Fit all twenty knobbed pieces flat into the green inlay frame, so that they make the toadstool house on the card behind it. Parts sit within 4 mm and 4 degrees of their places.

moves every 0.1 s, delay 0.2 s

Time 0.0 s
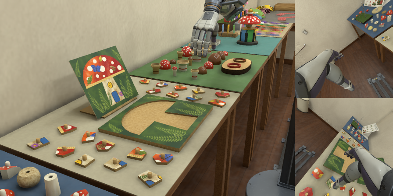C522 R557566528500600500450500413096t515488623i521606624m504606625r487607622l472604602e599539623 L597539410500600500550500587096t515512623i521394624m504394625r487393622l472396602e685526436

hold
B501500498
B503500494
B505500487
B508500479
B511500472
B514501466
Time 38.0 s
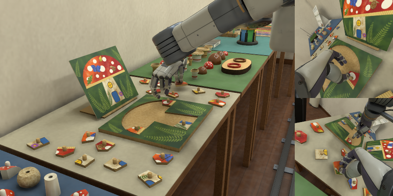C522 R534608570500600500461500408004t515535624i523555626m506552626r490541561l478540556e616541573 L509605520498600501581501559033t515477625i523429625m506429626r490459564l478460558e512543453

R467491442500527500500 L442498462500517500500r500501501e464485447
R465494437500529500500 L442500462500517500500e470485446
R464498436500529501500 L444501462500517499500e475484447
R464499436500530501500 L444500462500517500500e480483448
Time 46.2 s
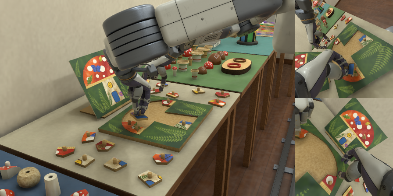C522 R506603533500600502402500521034t515522625i524571626m506571626r490541566l479540559e601547570 L495603479489599495441489420004t515463624i524442625m506446625r490459561l479460555e496526388

R463500560499499500500 L561501517493540500500e502500556
R456500557499498500500 L554501515493536499500
R455500549 L542504511495528499500
R458500540500499501500 L529507508496519499500
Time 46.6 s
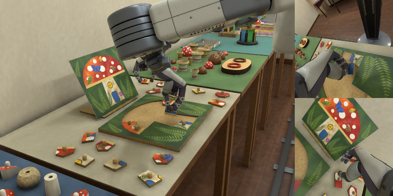C522 R496603560501600500402501519034t515522625i524571626m506571626r490541566l479540559e599540573 L522603486485599494406484470004t515463624i524442625m506446626r490459561l479460555e495527408

R466502528 L517508504498511500500
R476504519 L508508502499505500500
R486505510 L503508500
R493505505 L501507500
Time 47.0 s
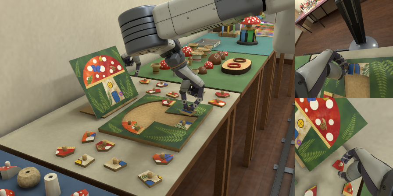C522 R478603578500600499402500517034t515522625i524571626m506571626r490541566l479540559e580537564 L536606490483598493401483502004t515463624i524442625m506446626r490459561l479460555e499530423

R497506501 L500505500
R499506500
R500505500
R500503500 L500500500
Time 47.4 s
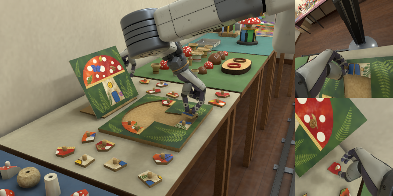C522 R475605580500600500402500517034t515522625i524571626m506571626r490541566l479540559e577537562 L536608490483598493401484502004t515463624i524442625m506446626r490459561l479460555e500531423

hold
hold
hold
R500509499500499500500t500506500i500494500m500494500 L499503500501498499500
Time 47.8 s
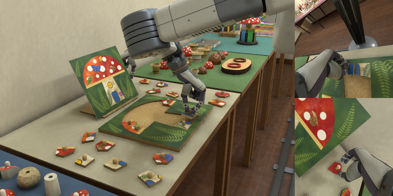C522 R475606580500600500402500517034t515522625i524571626m506571626r490541566l479540559e577538561 L536608490484598493401484502004t515463624i524442625m506446626r490459561l479460555e500531423

R500518499 L497505500502495498500
R500522499i500494500m500494500 L497506499
R499516500t500505500i500494500m500494500 L500505500501498500500
R500510500t500505500i500494500m500494500 L503503501
R501506501i500494500m500494500 L505501502501500500500
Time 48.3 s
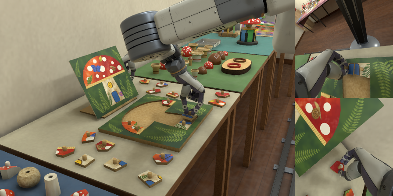C522 R475613580500600500401500516022t515528625i524564626m506565626r490541566l479540559e574541558 L535610490486599494401485497004t515463624i524442625m506446626r490459561l479460555e500533421

Rt500505500i500494500m500494500 L503502502502500496500
Rt500505500i500494500m500494500 L500503500503500493500
Rt500505500i500493500m500494500 L496504498503500491500
Rt500502499m500496499 L497504498504500490500
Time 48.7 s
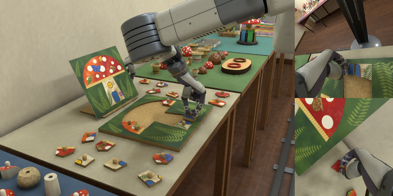C522 R475615580500600500401500516010t515533625i524558626m506558626r490541566l479540559e574541557 L537611490487599496401487497004t515463624i524442625m506446626r490459561l479460555e500534421

Rt501505498i499497498m500498498r500500499 L498504499503500492500
Ri499499498r500500497l500500498 L499502500502500495500e501504496
L499502500501499498500
Rr500500497l500500497 L499501499
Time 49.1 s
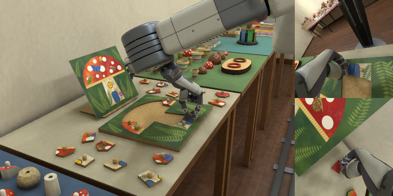C522 R475615580500600500401500516004t515535624i524554626m506554625r490541565l479539559e574541557 L536613490500600501400500497004t515463624i524442625m506446626r490459561l479460555e501538417

hold
hold
hold
R500495500i499497499r499501499l500501499 Lt501498500i500502500
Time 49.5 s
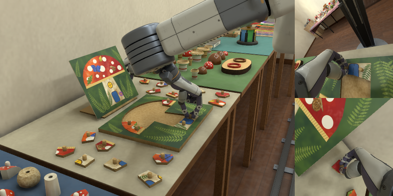C522 R475615580500600500401500516004t515536624i524555625m506555625r490541562l479540556e574541557 L536613490501600501400501496004t515463624i524442625m506446626r490459561l479460555e501539416

R501489500500499500500 Lt499500500i500501500m500501500
R509481500500496500500e517492520 Lt500502500i500498500m500498500
R520478500500491500500e529491528 L500499500t500504500i500495500m500495500
R535479499500482500500 L500495500t500510500i501489500m500487500r500500501l500500501
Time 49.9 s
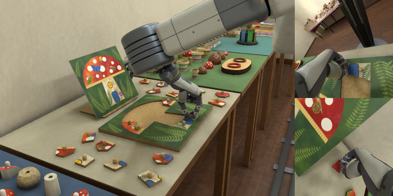C522 R475612580500600500401500515004t515536624i524555625m506555625r490541561l478540555e577540560 L536613490501600501400501496005t515464625i524442625m506446626r490459561l479460555e501539416

R548483496500474500500 L499489500500499500500t500512500i500487500m500482499r500500502l500500502
R558489491500466500500 L492485498500495500500i500492500m500488500r500501503
R560493485499461500500 L482482495500489500500r500501503l500500502
R555497478499457500500 L466484490499480500500r500500502e490486471
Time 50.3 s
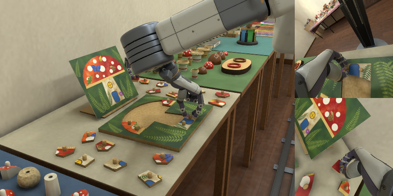C522 R487605579500600501400500494004t515536624i524555625m506555625r490541561l478541555e590538570 L536611490501600501400501495024t515472625i524432625m506434626r490459562l478460556e500538416

R546499472499456500500 L454487486499473499500r500500502l500500501e491486462
R535500466499456499500 L442491483499467499500e494488456
R526500460499456499500 L435495481500463500500l501501501e498492453
R515500453499455500500 L432498480500461501500e500492457
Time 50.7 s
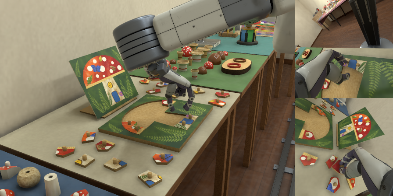C522 R511603570499600501424500435004t515536624i524555625m506555625r490541561l478541555e607538576 L521604485502600501406502465033t515477625i524429625m506429626r490460565l478460558e497532401

R505500448500456500500 L433500480499461500500e502493463
R493500442500456500500 L432500480499461500500l500500501e503493469
R485501439500457499500 L431501480500460500500e503493474
R480501443500463499500 L431501479500460501500
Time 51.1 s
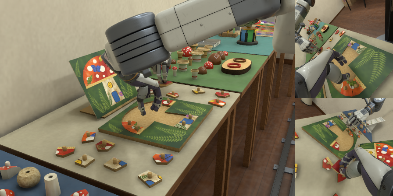C522 R517603551499600501475500403004t515536624i524555625m506555625r490541561l478541555e596540572 L494603477501600500438501422033t515477625i524429625m506429626r490460566l479461559e497529385

R479503451500470499500 L433501480499461501500
R484506465500480500500 L440500482499465501500
R489509477500487500500 L450501486500470501500
R494511490500494500500 L464502490500479501500
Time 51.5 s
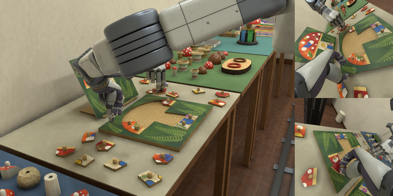C522 R510604531500600500519500402004t515536624i524555625m506555625r490541561l478541555e581541562 L469603470501600500482500402033t515477625i524429625m506429626r490460566l479461560e498527380

R497511496 L477504495500486501500
R499509499 L488504498499493501500e498497503
R500506500500500500500 L495505499499497501500e498498503
R500503500 L499504500e499501503
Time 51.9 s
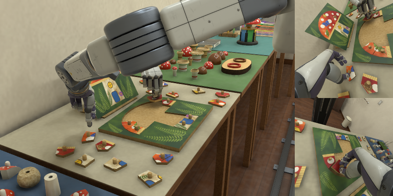C522 R507608525500600500531500405004t515536624i524555625m506555625r490541561l478541555e573542555 L453604466501600500515500401033t515477625i524429625m506429626r490460566l479461560e498526379

L501505500e501502501
L501504500e500503502
R500501500 Le500501501
hold
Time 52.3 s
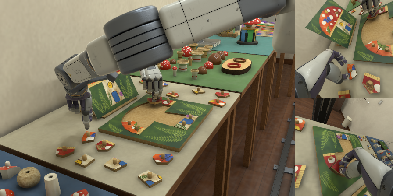C522 R507610525500600500531500405004t515536624i524555625m506555625r490541561l478541555e573543555 L452606465500600500518500402033t515477625i524429625m506429626r490460566l479461560e497526380

hold
hold
R500503499501499501500 L500510500t500494500i500505500m500506500
R500506499501499503500 L500519500501500500500
R500507500 L501521500i500505500m500506500
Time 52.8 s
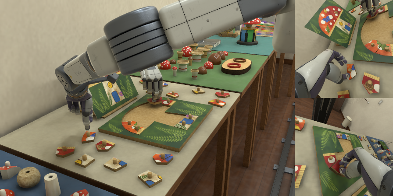C522 R507610525500600500531500405004t515536624i524555625m506555625r490541561l478541555e573543554 L452606465500600500518500402033t515477625i524429625m506429626r490460566l479461560e497526380

R500506501 L500515500t500495500i500505500m500506500
R500504501 L500510500t500496500i500505500m500506500
R501502502 L500506500t500496500i500505500m500506500
R501500503 Lt500495500i500505500m500506500
